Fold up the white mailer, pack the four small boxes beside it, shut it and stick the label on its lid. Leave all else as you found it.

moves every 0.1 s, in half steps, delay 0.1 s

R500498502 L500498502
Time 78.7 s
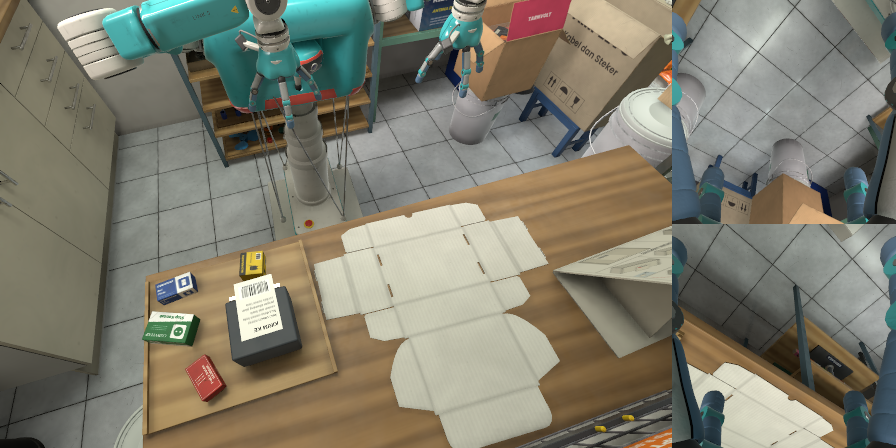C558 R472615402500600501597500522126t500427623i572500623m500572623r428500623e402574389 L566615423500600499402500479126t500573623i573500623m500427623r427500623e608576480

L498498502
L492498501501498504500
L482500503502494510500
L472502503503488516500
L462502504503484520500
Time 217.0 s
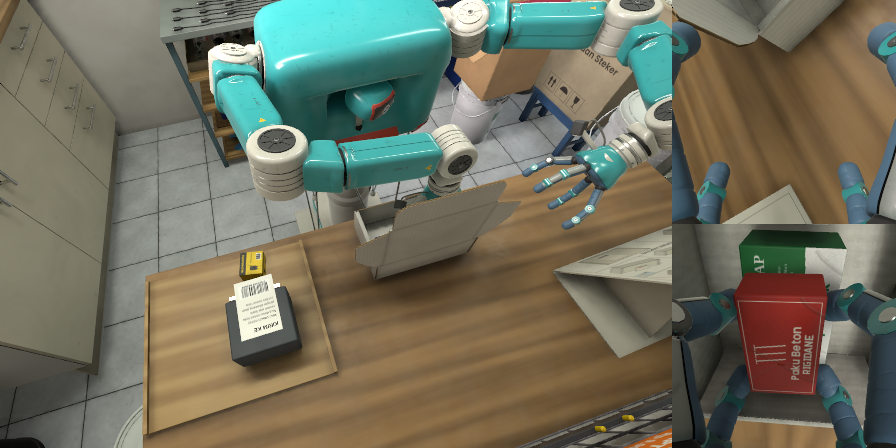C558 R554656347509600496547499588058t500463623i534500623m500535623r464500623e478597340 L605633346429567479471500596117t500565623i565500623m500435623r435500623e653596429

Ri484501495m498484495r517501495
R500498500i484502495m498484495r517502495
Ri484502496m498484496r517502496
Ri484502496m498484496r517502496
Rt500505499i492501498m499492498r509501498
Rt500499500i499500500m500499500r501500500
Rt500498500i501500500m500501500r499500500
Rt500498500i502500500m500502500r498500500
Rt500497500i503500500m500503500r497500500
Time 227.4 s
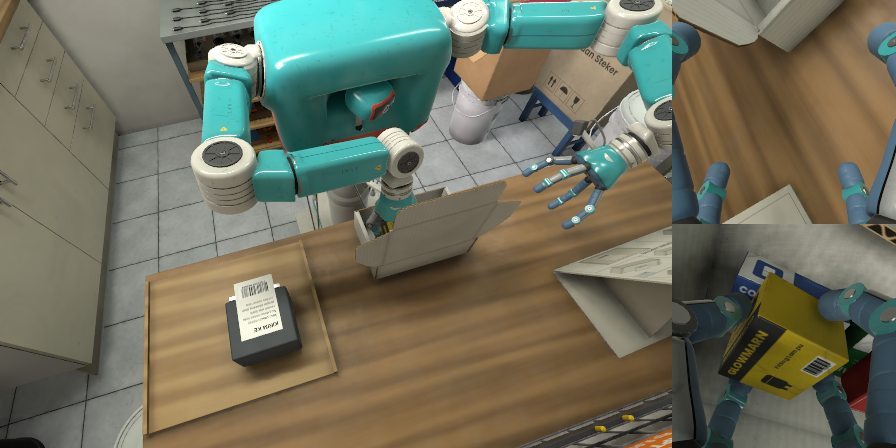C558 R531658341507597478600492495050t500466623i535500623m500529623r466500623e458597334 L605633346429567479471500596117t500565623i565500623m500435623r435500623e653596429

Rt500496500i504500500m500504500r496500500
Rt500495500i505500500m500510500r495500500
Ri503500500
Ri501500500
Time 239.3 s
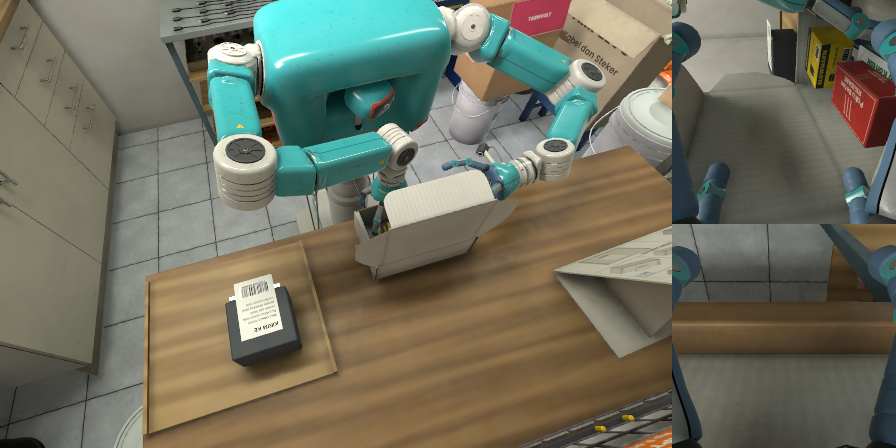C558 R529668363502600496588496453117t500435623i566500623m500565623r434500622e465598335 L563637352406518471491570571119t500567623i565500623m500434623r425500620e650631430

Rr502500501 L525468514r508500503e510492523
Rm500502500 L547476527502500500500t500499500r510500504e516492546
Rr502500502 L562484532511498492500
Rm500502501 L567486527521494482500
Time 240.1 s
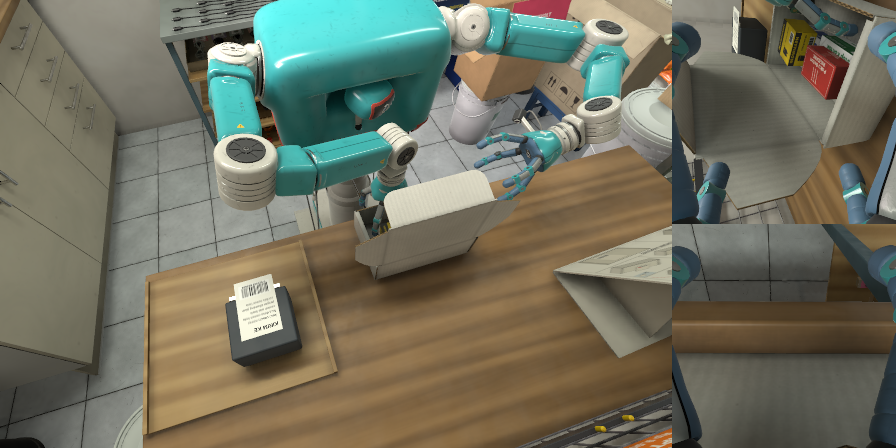C558 R529668363502600496588496453117t500435623i566500623m500565623r434500623e465597335 L583630361413541471496552585118t500566623i565500623m500434623r433500623e656612443

Rr502500501 L552496461535484478500
L533496421525482492500
R500520498r503500501 L522496403522482498500
L522496401520482499500e476504415
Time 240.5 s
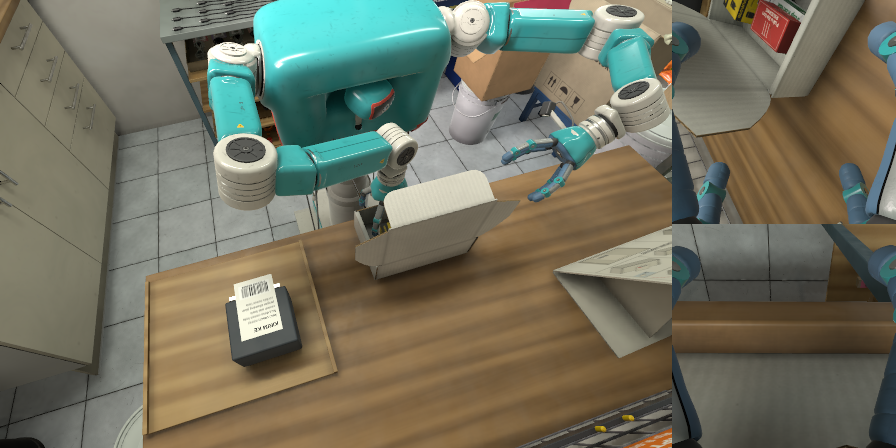C558 R529668363502600496588496453117t500435623i566500623m500565623r434500623e465597335 L595630354424560476492528596118t500566623i565500623m500434623r434500623e655606436

Rm500503500 L523494405520482497500
L524494403520482497500
Rr503500502 L522496403518482499500
L521496409516482499500
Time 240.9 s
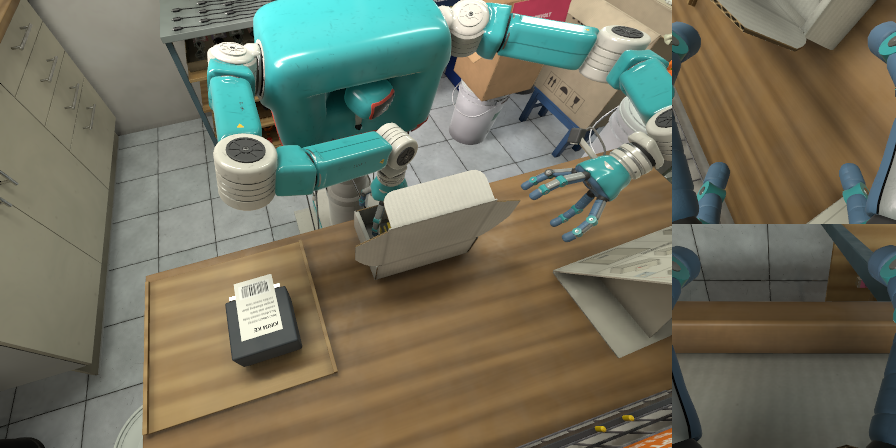C558 R529668363502600496588496453117t500435623i566500623m500565623r434500623e465597335 L600629334428565476479513597118t500566623i565500623m500434623r434500623e649606417

L513496445512488498500
L507498481
Rr504500501 L504500497
hold
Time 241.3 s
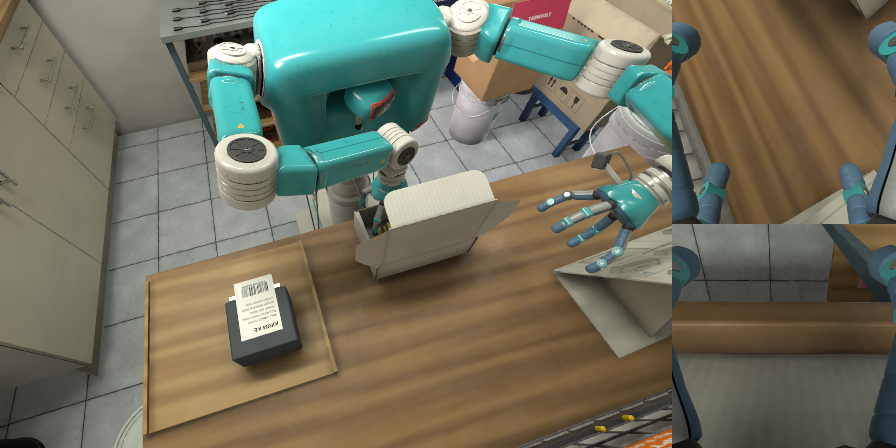C558 R529668363502600496588497453118t500435623i566500623m500566623r433500623e466597336 L603628322430567476471505596118t500566623i565500623m500434623r434500623e642605406

hold
hold
Rr505500502 L504500497
L503500495
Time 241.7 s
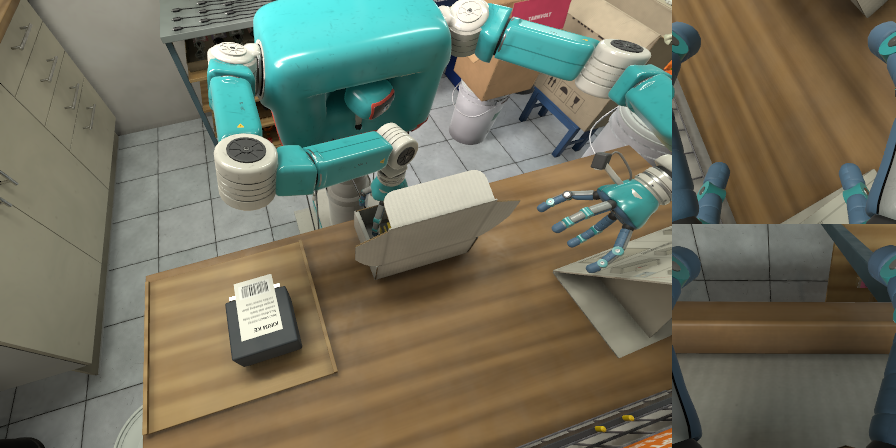C558 R529668363502600496588496453118t500435623i566500623m500566623r433500623e465597335 L604628322430567475471505596118t500566623i565500623m500434623r434500623e642605406

hold
hold
Rm500501499
hold
Rm500501500 L487506496
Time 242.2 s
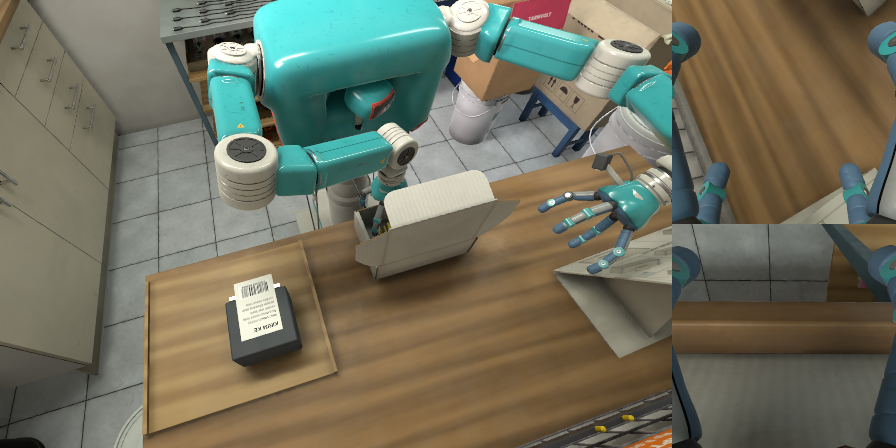C558 R529668363502600496588497453118t500435623i566500623m500566623r433500623e466597336 L604628321430567475471505596118t500566623i565500623m500434623r434500623e642605405

Rr506500501 L464516490
L447524487e489508486
L443526485500502500500e487506484
L451520500498502500500
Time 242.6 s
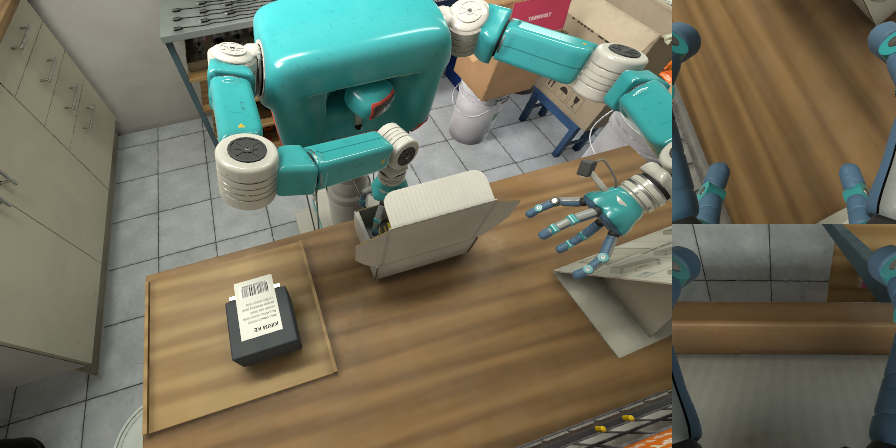C558 R529669363502600496588497453118t500435623i566500623m500566623r433500623e466597335 L596632319430567475471505596118t500566623i565500623m500434623r434500623e640607403

Rm500500501r507500502 L467512524494500499500
L483504543489498498500
Rr507500503 L484504547490498500500
L477508544492496503500
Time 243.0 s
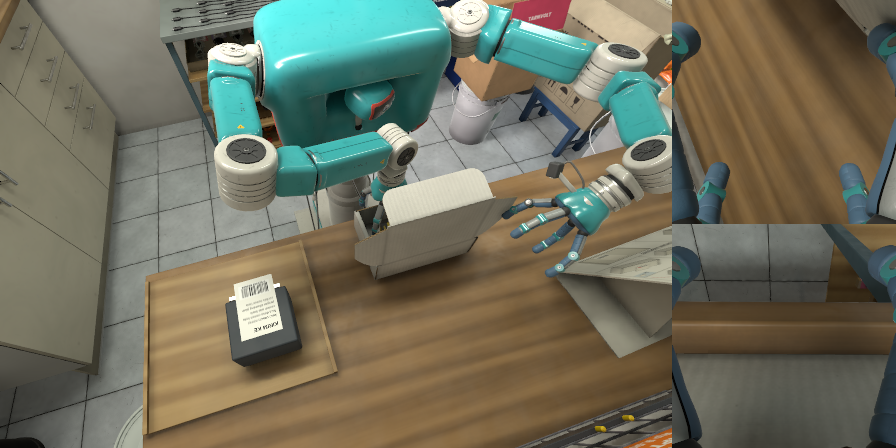C558 R529669363502600496588496453118t500435623i566500623m500566623r433500622e465598335 L589634324431567473472510595117t500565623i565500623m500434623r434500623e644608408

L468512540493492509500t500502500
Rm500500501r508500503 L465514532498482514500t500503500
L466518524504472524500t500504499
L467518512507466531500t500504499
